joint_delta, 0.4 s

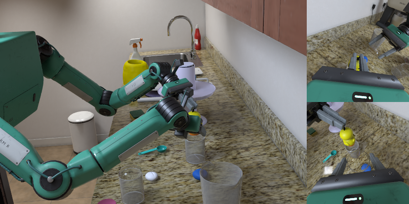R joints 52 10 -39 75 -110 71 -40, 724 46 175, 18 75 -64, 97 -24 0, 74. L joints 34 27 -20 102 -126 64 -13, 717 168 221, 65 -58 -50, -66 -75 0, 10. Torso joints 779. Base. Camera 853 -1050 687, -21 92 -34, 98 20 -8

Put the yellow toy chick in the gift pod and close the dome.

R500500500500500500500490 L477500496482502467474491 B500500500
